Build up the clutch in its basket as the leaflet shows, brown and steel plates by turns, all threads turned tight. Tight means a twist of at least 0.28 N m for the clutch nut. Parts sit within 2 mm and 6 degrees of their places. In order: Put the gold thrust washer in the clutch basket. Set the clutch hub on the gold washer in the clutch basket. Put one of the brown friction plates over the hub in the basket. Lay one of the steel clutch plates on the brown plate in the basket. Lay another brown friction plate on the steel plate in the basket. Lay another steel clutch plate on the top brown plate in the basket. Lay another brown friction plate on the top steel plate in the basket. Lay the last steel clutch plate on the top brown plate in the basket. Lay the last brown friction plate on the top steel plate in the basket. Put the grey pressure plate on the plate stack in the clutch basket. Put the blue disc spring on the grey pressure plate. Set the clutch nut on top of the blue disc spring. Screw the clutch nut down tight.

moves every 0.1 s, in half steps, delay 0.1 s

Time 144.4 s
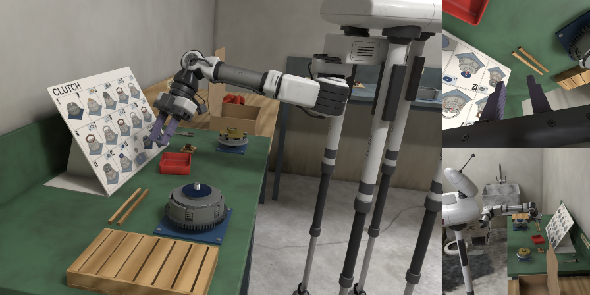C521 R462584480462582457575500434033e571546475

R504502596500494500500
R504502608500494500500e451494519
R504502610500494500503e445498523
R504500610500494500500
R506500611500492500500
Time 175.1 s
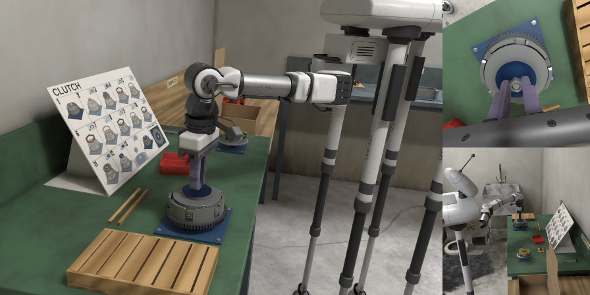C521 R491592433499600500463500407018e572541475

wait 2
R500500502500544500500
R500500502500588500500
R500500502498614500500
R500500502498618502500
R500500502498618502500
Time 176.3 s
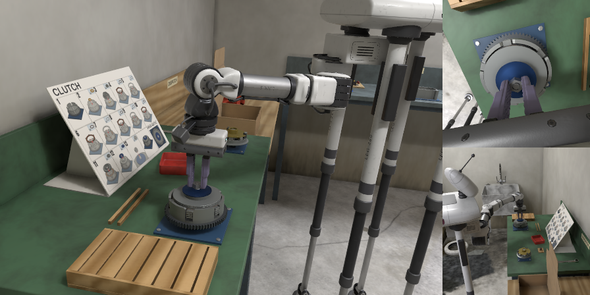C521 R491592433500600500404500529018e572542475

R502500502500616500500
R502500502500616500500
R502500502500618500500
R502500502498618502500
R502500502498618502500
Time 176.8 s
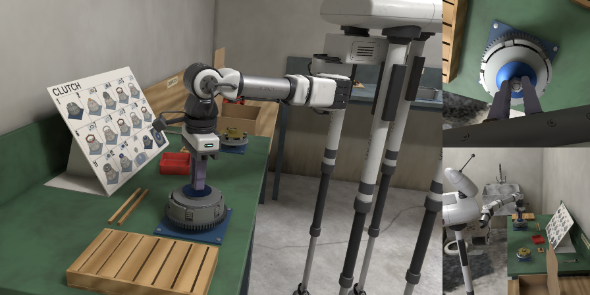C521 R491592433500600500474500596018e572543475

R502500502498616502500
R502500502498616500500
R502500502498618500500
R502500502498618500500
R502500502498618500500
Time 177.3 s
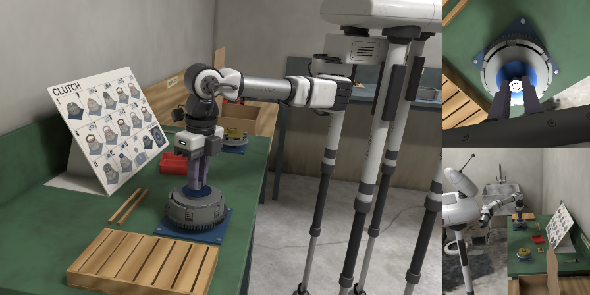C521 R491592433499600500567500574018e572544475

R502500502498618500500
R502500502498618500500
R502500502498616500500
R502500502498616502500
R502500502500618502500
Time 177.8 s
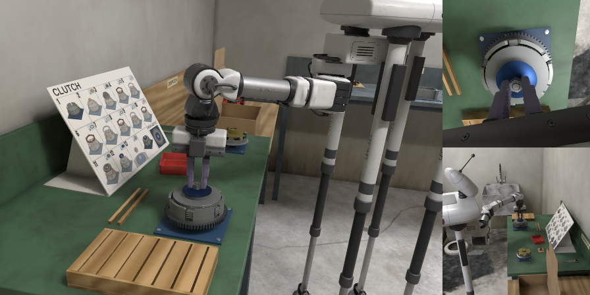C521 R491592433500600500598500483018e572544475

R502500502500610500500
R502500502500572500500
R502500502500532500500
hold
hold
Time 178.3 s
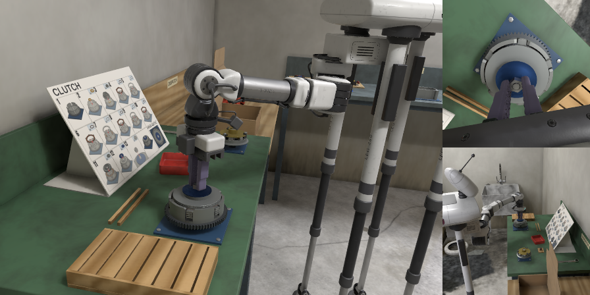C521 R491592433500600500562501422018e572545475

R500500500
hold
hold
hold
R500500500500500500511
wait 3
R500500500500496500500
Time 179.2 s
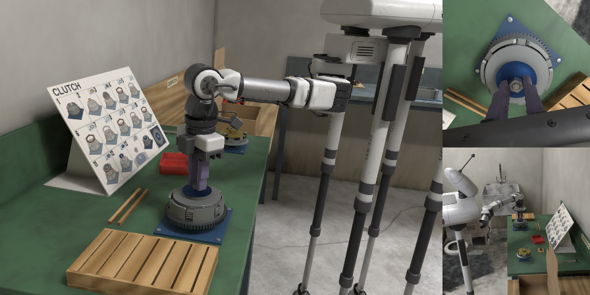C521 R491592433500600500562501421029e572545475

R500500500500464500500
R502500502502422498500
R502500502502392498500
R500500500502384498500
R500500500502384500500
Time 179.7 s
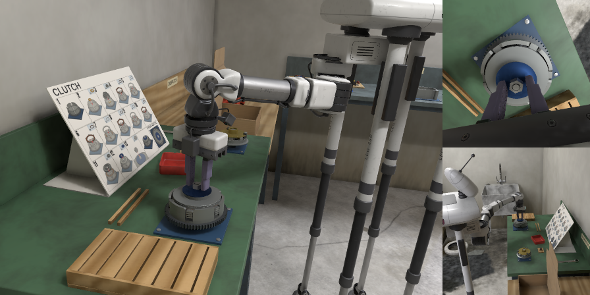C521 R491592433500600501590500456029e572544475

R500500500502384500500
R500500500502384498500
R498500500502384498500
R500500500502384498500
R500500500502384500500
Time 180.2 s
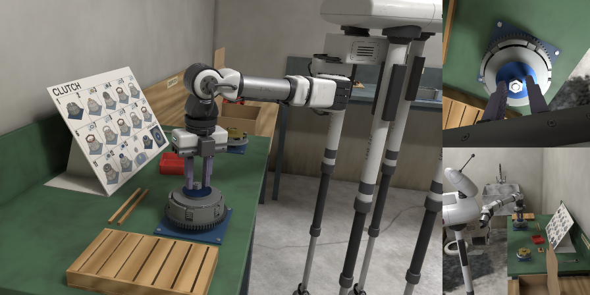C521 R491592433500600501585500552029e572544475

R500498500502384500500
R500500500502384498500
R500500500502384498500
R500500500500384498500
R500500500500384498500
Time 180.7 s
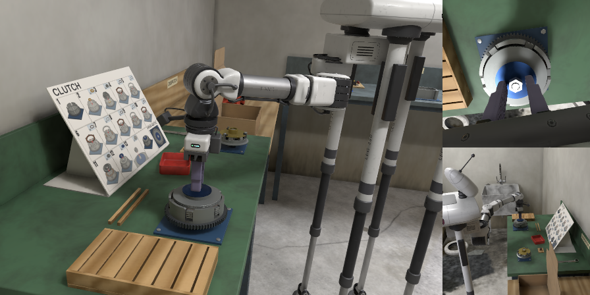C521 R491592433500600501501499600029e572543475

R500500500502384500500
R500500500502384500500
R500500500502384500500e500502498
R500500500502384498500
R500500500502384498500
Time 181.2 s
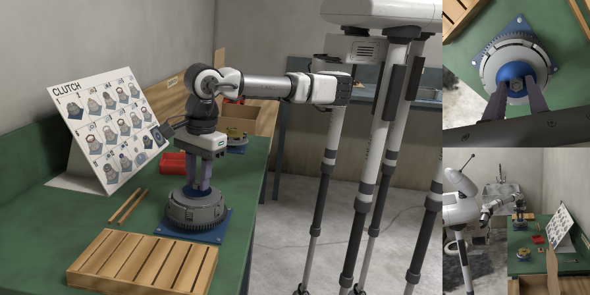C521 R491592433500600500416499554029e572542475

R500500500502384498500
R500500500502384500500
R500500500502384500500
R500500500502384498500
R500500502502384498500
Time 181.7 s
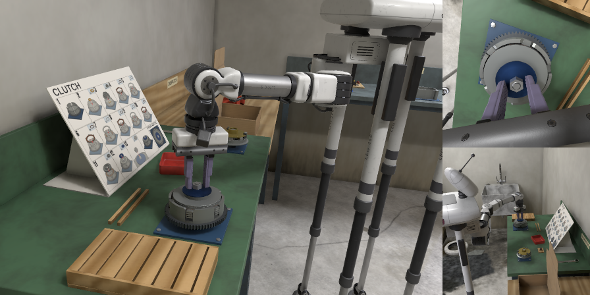C521 R491592433499600500405500468029e573541475

R500500500502386498500
R500500498500420498500
R500500500500464500500
hold
R500500500500500500471
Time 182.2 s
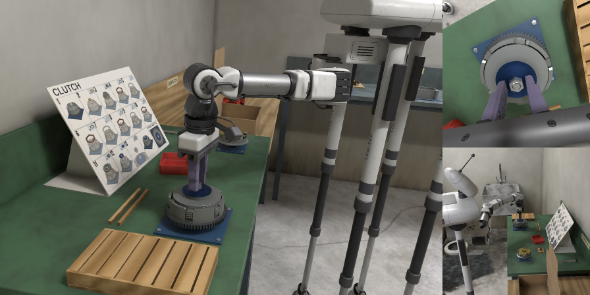C521 R491592433500600500463500407029e572540476

hold
hold
hold
hold
hold
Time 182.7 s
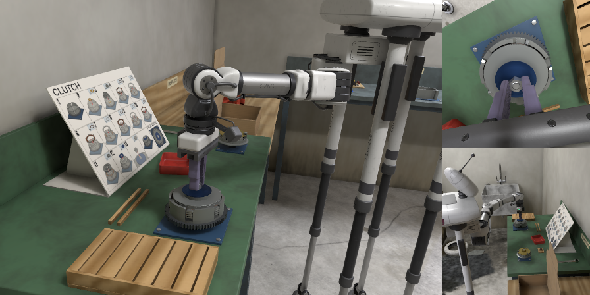C521 R491592433500600500463500407018e572540476

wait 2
R502500500500544500500
R502500500500588500500
R502500500500614502500
R502500500498616502500
R502500500498616502500
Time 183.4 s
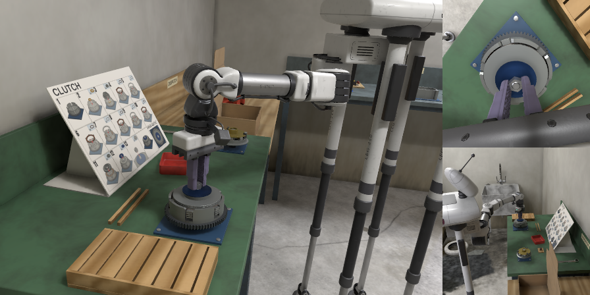C521 R491592433500600500431500428018e572540476

R502500500498616502500
R500500500498616502500
R500500500498616502500
R500500500498616502500
R500500500498616502500
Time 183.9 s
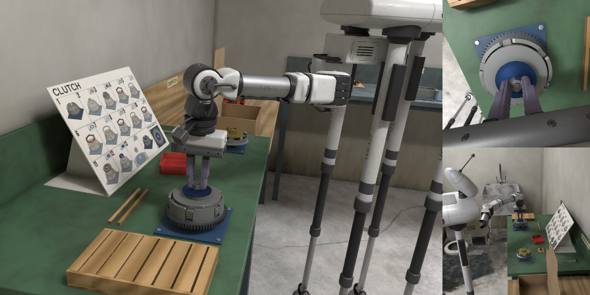C521 R491593433500600501402500520018e572541475

R500500500498616502500
R500500500498616502500
R500500500498616502500
R500500500500616502500
R500500502500618502500
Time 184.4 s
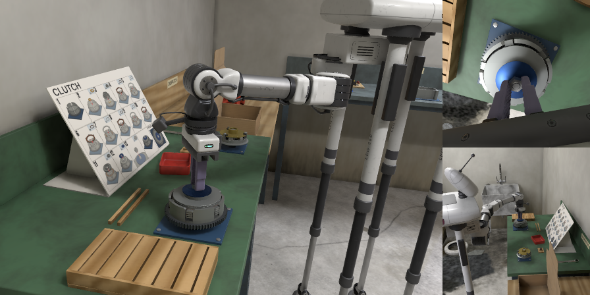C521 R491593433500600500474500596018e572542475

R500500502500618502500
R500500502498616502500
R500500502498616502500
R500500502498616502500
R500500502500616500500
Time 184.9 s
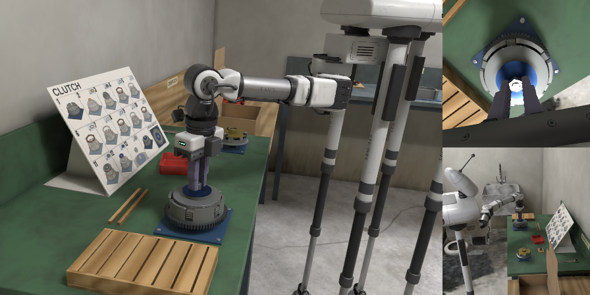C521 R491593433500600500560500580018e572543475

R500500502498616500500
R500500502498616502500
R500500502498616502500
R500500504500616502500
R502500504500616500500
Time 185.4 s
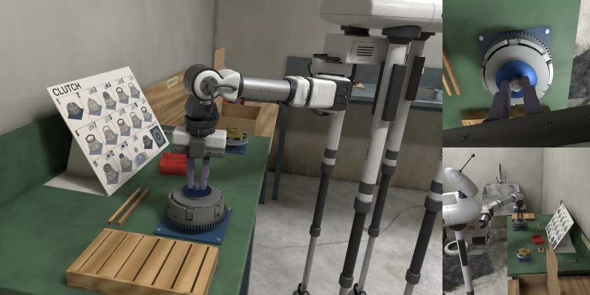C521 R491593433500600500600500492018e572544475

R502500502498610500500
R502500502500572500500
R502500502500530500500
hold
hold
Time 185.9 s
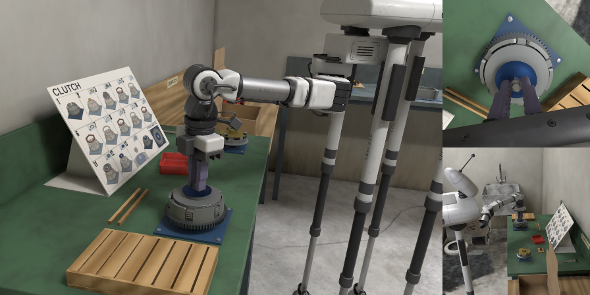C521 R491593433500600500562500422018e572544475

R500500500500500500500
hold
hold
hold
R500500500500500500511
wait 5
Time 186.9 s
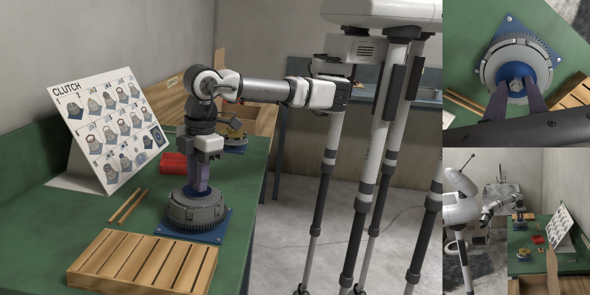C521 R491593433500600500561500421029e572544475

R500500500500496500500
R502500502502462500500
R502500502502420500500
R502498502502392500500
R500498500502384498500
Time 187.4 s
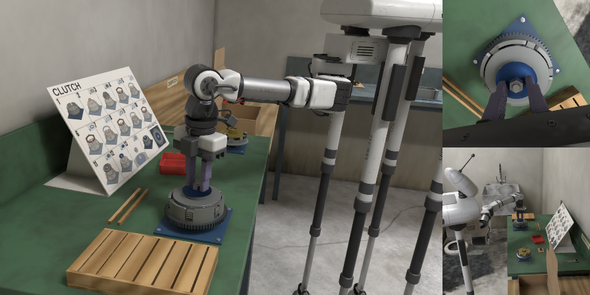C521 R491593433500600500585500447029e572544475

R500500500502384498500
R500502500502384498500
R500500500502384500500
R500500500502384500500
R500500500502384498500
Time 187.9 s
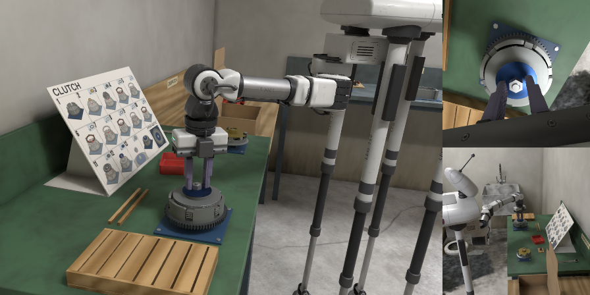C521 R491593433500600500590500544029e572543475

R500500500502384498500
R500500500502384498500
R500500500502384500500
R500500500502384500500
R500498500500384498500
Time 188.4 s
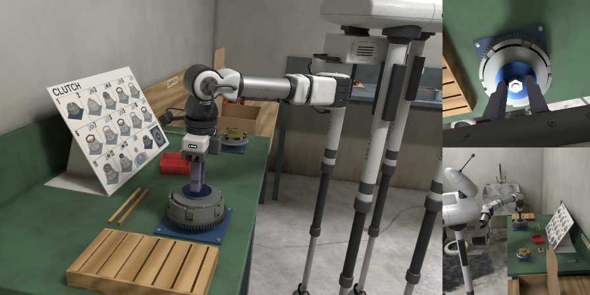C521 R491593433500600501511499599029e572542475

R500500500502384498500
R500500502502384500500
R500502500502384500500
R500500500502384498500
R498500500502384498500
